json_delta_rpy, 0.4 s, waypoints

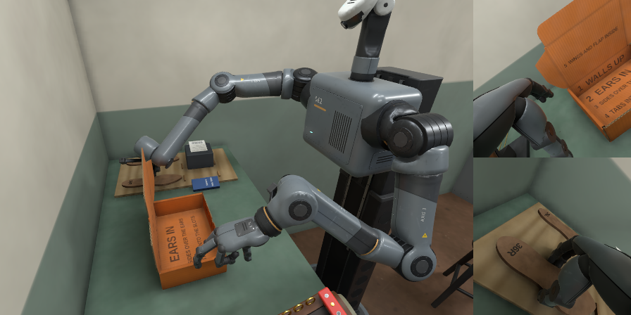R 661 -377 888, 0 0 -100, -10 -99 0, 53, tips 17 12 124, 27 81 124, 6 82 124, -13 42 57. L 522 193 1003, 20 -12 -97, -97 9 -21, 96, tips 16 13 122, 29 -105 124, 6 -107 124, -13 -40 67. Base. Camera 642 586 1495, -31 -82 -48, -94 34 2

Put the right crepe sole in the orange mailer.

{"right": {"position": {"x": 0.7, "y": -0.4, "z": 20.3}, "rotation": {"roll": -0.2, "pitch": 0.1, "yaw": 0.0}, "grip": 0.40, "thumb": {"thumb_x": 0.0, "thumb_y": 16.0, "thumb_z": -2.0}, "index": {"index_x": 0.0, "index_y": -4.6, "index_z": -0.2}, "middle": {"middle_x": 0.0, "middle_y": -8.6, "middle_z": -1.4}, "ring": {"ring_x": 0.1, "ring_y": 0.2, "ring_z": -0.2}}, "left": {"position": {"x": 0.0, "y": -0.2, "z": 0.3}, "thumb": {"thumb_x": 0.2, "thumb_y": -0.4, "thumb_z": 0.7}, "index": {"index_x": -0.1, "index_y": -2.0, "index_z": -0.3}, "middle": {"middle_x": 0.0, "middle_y": -0.6, "middle_z": 0.7}, "ring": {"ring_x": 0.1, "ring_y": 0.3, "ring_z": -0.6}}, "base": {"forward": -0.2, "left": 0.0, "turn_left": 0.0}}
